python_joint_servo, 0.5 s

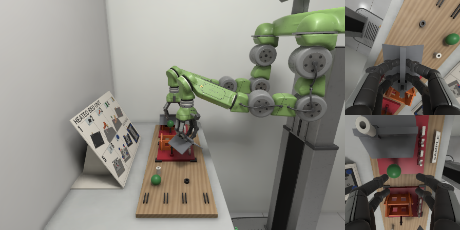R joints 4 1 78 30 127 139 -56, 558 -233 156, 0 0 -100, -100 3 0, 59, tips 18 -38 147, 18 37 147, -18 38 147, -18 -38 147. L joints -15 -9 87 32 56 -143 -82, 511 82 164, -1 0 -100, 89 45 0, 6, tips 18 11 146, 18 -11 146, -18 -11 146, -18 12 146. Torso joints 802. Base. Camera 596 977 582, -2 -94 -33, -100 2 -1
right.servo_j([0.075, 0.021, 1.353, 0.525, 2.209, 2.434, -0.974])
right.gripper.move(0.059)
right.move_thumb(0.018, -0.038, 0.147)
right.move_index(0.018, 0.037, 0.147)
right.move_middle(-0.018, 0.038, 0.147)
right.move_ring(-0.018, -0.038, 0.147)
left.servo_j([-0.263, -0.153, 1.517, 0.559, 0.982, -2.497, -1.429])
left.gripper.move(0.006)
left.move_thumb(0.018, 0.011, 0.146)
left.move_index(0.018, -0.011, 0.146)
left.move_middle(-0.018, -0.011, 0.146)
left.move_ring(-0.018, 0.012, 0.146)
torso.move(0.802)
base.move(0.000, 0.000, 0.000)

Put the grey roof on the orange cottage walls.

right.servo_j([0.075, 0.020, 1.361, 0.521, 2.205, 2.441, -0.979])
right.gripper.move(0.060)
right.move_index(0.018, 0.038, 0.147)
left.servo_j([-0.442, 0.285, 1.321, 0.242, 0.868, -2.338, -0.637])
left.gripper.move(0.000)
left.move_thumb(0.018, -0.002, 0.140)
left.move_index(0.018, 0.010, 0.137)
left.move_middle(-0.018, 0.010, 0.136)
left.move_ring(-0.018, -0.009, 0.137)
torso.move(0.800)
